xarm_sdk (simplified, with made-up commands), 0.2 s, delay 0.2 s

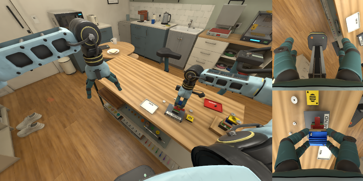R 367 -420 126, -6 0 -100, -59 81 4, 37, tips 19 -26 130, 19 27 131, -19 27 130, -19 -26 131. L 457 -2 312, 0 0 -100, 0 -100 0, 112, tips 19 66 131, 19 -66 131, -19 -66 131, -19 66 131. Base. Camera 129 -31 607, 66 -25 -71, -35 -94 0
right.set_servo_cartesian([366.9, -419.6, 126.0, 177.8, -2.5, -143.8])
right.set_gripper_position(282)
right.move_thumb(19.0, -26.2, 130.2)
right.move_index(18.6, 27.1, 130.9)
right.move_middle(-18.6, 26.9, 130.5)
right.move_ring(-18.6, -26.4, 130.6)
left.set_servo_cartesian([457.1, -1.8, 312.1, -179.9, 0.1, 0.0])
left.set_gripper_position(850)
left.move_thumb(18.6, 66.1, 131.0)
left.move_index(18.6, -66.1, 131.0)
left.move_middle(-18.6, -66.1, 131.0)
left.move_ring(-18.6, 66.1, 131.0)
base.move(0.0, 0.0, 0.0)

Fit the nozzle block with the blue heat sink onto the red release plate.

right.set_servo_cartesian([365.6, -419.5, 99.6, 180.4, -0.1, -143.8])
right.set_gripper_position(170)
right.move_thumb(19.0, -19.4, 128.7)
right.move_index(18.6, 15.4, 128.2)
right.move_middle(-18.6, 15.1, 127.8)
right.move_ring(-18.6, -14.8, 127.9)
left.set_servo_cartesian([457.2, -1.7, 312.1, -179.9, 0.0, 0.0])
base.move(0.0, -0.1, 0.0)
